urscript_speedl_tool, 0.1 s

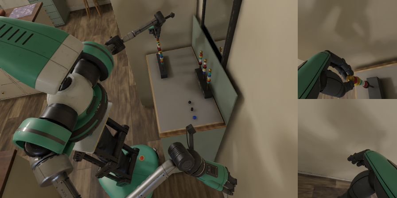R 118 707 182, 0 100 0, 97 0 -23, 96, tips 15 -12 123, 21 106 124, 4 106 125, -13 107 122, -28 104 102. L -57 824 1225, 0 100 -1, 46 0 -89, 9, tips 14 -35 124, 24 -60 126, 6 -59 125, -10 -40 61, -21 -40 55. Base. Camera 1865, -11 78 61, 99 14 0

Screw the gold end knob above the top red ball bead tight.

speedl(in_tool([0.000, 0.000, 0.000, 0.00, 0.00, 0.00]), a=5) # right
rq_move(0) # right
set_thumb([0.000, 0.000, 0.000]) # right
set_index([0.000, 0.000, 0.000]) # right
set_middle([0.000, 0.000, 0.000]) # right
set_ring([0.000, 0.000, 0.000]) # right
set_little([0.000, 0.000, 0.000]) # right
speedl(in_tool([-0.007, -0.001, -0.004, -0.02, 0.04, 2.04]), a=5) # left
rq_move(255) # left
set_thumb([0.000, 0.000, 0.000]) # left
set_index([0.000, 0.000, 0.000]) # left
set_middle([0.000, 0.000, 0.000]) # left
set_ring([0.000, 0.000, 0.000]) # left
set_little([-0.002, -0.002, -0.015]) # left
set_base([0.000, 0.000, 0.00])
